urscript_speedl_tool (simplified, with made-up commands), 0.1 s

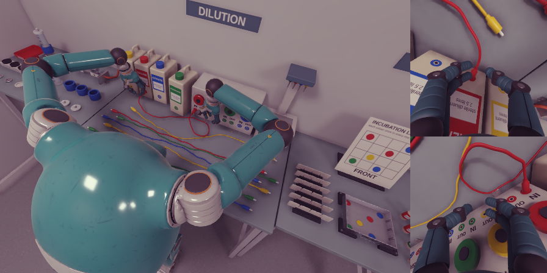R 84 690 700, 4 97 26, -61 -18 77, 23, tips 0 -21 146, 12 20 147, -12 20 147. L -312 700 884, 14 97 21, -99 13 5, 23, tips 0 21 146, 12 -19 147, -12 -20 147. Base. Camera 784, 6 76 64, 100 -8 0

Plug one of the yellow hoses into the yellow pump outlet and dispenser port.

right: speedl(in_tool([-0.110, -0.178, -0.011, 0.14, -0.06, 0.83]), a=5)
right: rq_move(208)
right: set_thumb([0.000, 0.000, 0.000])
right: set_index([0.000, 0.000, 0.000])
right: set_middle([0.000, 0.000, 0.000])
left: speedl(in_tool([0.049, 0.013, -0.040, -0.18, -0.01, -0.67]), a=5)
left: rq_move(208)
left: set_thumb([0.000, 0.000, 0.000])
left: set_index([0.000, 0.000, 0.000])
left: set_middle([0.000, 0.000, 0.000])
set_base([0.000, 0.000, 0.00])
